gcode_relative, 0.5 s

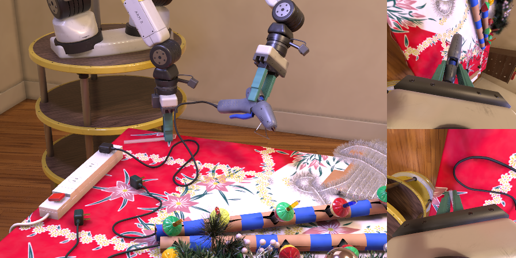R 587 -8 14, 0 0 -100, 97 -25 0, 10. L 812 168 178, 31 -55 -78, 27 -73 63, 33. Camera 2251 -689 825, -83 38 -40, 42 91 -1

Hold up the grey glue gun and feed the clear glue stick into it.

T1 G91 G1 X1.2 Y4.6 Z41.2 A1.4 B-1.3 C1.5 S0.0
T2 G91 G1 X0.0 Y0.1 Z0.0 A0.0 B0.0 C0.0 S24.9
